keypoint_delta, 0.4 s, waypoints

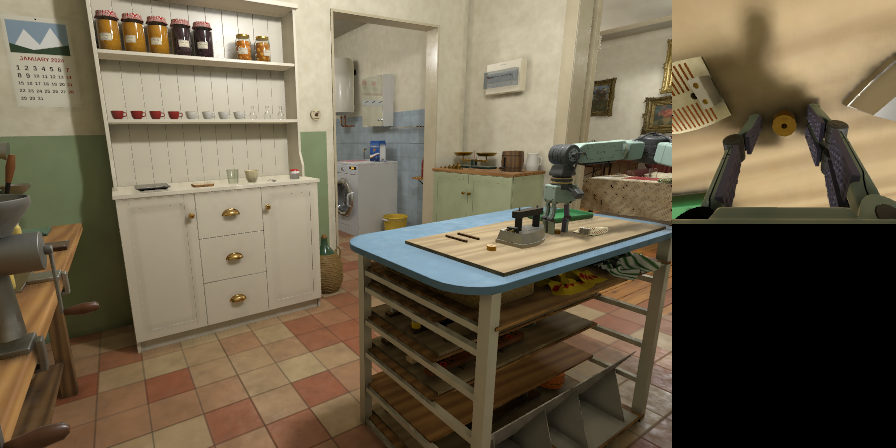R 745 317 1280, 0 100 0, -98 0 -22, 52. Base. Camera 1129, -1 22 98, 100 3 0

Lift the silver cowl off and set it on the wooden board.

R518396511446506440447478496 B500500500
